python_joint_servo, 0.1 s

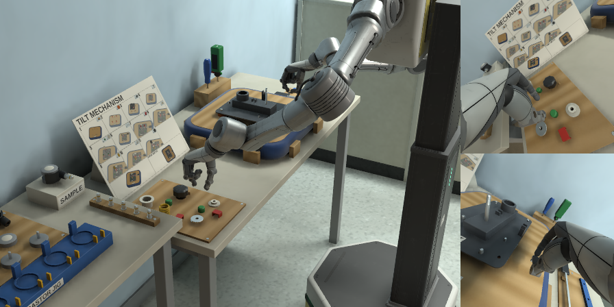R joints -2 30 -40 119 -10 -61 56, 493 -172 111, 16 15 -98, 99 -1 16, 0, tips 18 41 123, 19 60 124, 7 48 69, -11 45 62. L joints -12 77 -31 103 28 -21 51, 447 574 100, 0 0 -100, -100 -1 0, 15, tips 15 -29 134, 16 -72 135, 7 -47 80, -11 -43 71. Torso joints 869. Base. Camera -458 1999 1116, 43 -77 -48, -87 -49 0
right.servo_j([-0.033, 0.523, -0.705, 2.085, -0.172, -1.064, 0.981])
right.gripper.move(0.000)
right.move_thumb(0.018, 0.041, 0.123)
right.move_index(0.019, 0.060, 0.124)
right.move_middle(0.007, 0.048, 0.069)
right.move_ring(-0.011, 0.045, 0.062)
left.servo_j([-0.210, 1.344, -0.548, 1.790, 0.483, -0.374, 0.885])
left.gripper.move(0.015)
left.move_thumb(0.015, -0.029, 0.134)
left.move_index(0.016, -0.072, 0.135)
left.move_middle(0.007, -0.047, 0.080)
left.move_ring(-0.011, -0.043, 0.071)
torso.move(0.869)
base.move(0.000, 0.000, 0.000)

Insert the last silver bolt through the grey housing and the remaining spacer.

right.servo_j([-0.044, 0.442, -0.762, 2.103, -0.273, -1.101, 1.004])
right.move_thumb(0.018, 0.045, 0.121)
right.move_index(0.020, 0.056, 0.122)
right.move_ring(-0.011, 0.045, 0.063)
left.servo_j([-0.211, 1.345, -0.547, 1.793, 0.483, -0.375, 0.886])
left.move_index(0.017, -0.072, 0.135)
left.move_middle(0.006, -0.047, 0.080)
left.move_ring(-0.011, -0.043, 0.072)
torso.move(0.868)
